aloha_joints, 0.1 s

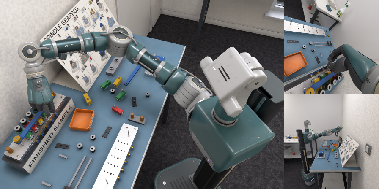R joints 122 57 -115 63 -40 89 94, 566 -344 202, 14 0 -99, 1 100 1, 8, tips 15 36 124, 24 57 125, 6 60 125, -10 42 58, -22 41 53. Torso joints 602. Base. Camera 448 238 915, -25 -56 -79, -91 41 0
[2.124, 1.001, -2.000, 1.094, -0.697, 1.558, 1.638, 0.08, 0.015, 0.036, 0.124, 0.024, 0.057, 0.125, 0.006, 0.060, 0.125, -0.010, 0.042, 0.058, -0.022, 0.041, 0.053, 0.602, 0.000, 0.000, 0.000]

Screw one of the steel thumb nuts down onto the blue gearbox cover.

[2.118, 0.996, -1.995, 1.097, -0.689, 1.567, 1.629, 0.00, 0.016, 0.039, 0.123, 0.023, 0.055, 0.125, 0.006, 0.058, 0.124, -0.010, 0.042, 0.058, -0.021, 0.041, 0.053, 0.602, 0.000, 0.000, 0.000]
